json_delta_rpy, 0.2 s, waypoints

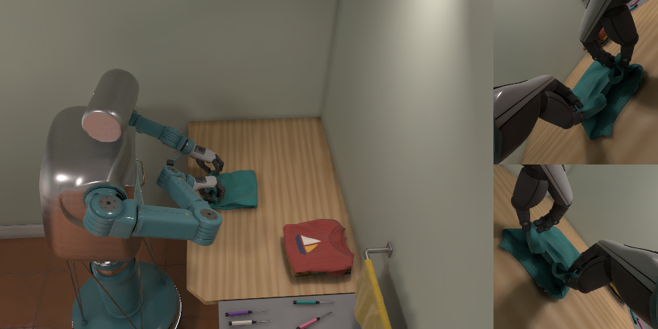R 411 71 818, 32 -2 -95, 93 17 31, 10, tips 15 35 125, 21 59 126, 4 59 126. L 420 200 818, 33 -3 -95, -90 31 -32, 8, tips 15 -36 124, 21 -59 126, 4 -58 125. Base. Camera 337 -1163 2220, 11 70 -71, 99 -14 2

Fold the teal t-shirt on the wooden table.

{"right": {"position": {"x": -5.7, "y": 0.3, "z": 1.0}, "rotation": {"roll": 0.3, "pitch": 2.0, "yaw": 0.0}, "grip": 0.16, "thumb": {"thumb_x": 0.0, "thumb_y": -4.7, "thumb_z": -0.5}, "index": {"index_x": 0.0, "index_y": 4.6, "index_z": -0.6}, "middle": {"middle_x": 0.1, "middle_y": 4.7, "middle_z": -0.6}}, "left": {"position": {"x": -5.4, "y": 0.4, "z": 0.9}, "rotation": {"roll": 0.3, "pitch": 2.0, "yaw": 0.0}, "grip": 0.16, "thumb": {"thumb_x": 0.5, "thumb_y": 5.7, "thumb_z": 0.0}, "index": {"index_x": -0.4, "index_y": -4.7, "index_z": -0.6}, "middle": {"middle_x": 0.0, "middle_y": -5.2, "middle_z": 0.0}}, "base": {"forward": -0.2, "left": 0.0, "turn_left": 0.0}}
